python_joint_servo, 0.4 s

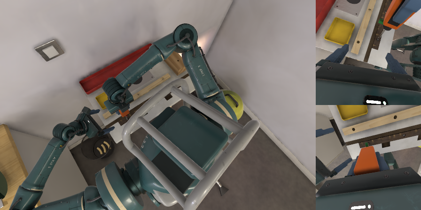R joints 120 7 -102 106 -63 75 92, 329 46 157, 0 0 -100, -1 -100 0, 42. L joints 76 72 -82 128 -74 53 -36, 360 145 90, 7 -66 -75, -99 -11 0, 110. Torso joints 406. Base. Camera 43 95 884, 27 -25 -93, -60 -80 4
right.servo_j([2.095, 0.122, -1.786, 1.845, -1.096, 1.312, 1.613])
right.gripper.move(0.042)
left.servo_j([1.324, 1.261, -1.429, 2.237, -1.288, 0.921, -0.625])
left.gripper.move(0.110)
torso.move(0.406)
base.move(0.000, 0.000, 0.000)

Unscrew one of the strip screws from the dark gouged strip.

right.servo_j([2.087, 0.121, -1.793, 1.850, -1.104, 1.301, 1.614])
right.gripper.move(0.032)
left.servo_j([1.325, 1.260, -1.428, 2.235, -1.285, 0.923, -0.627])
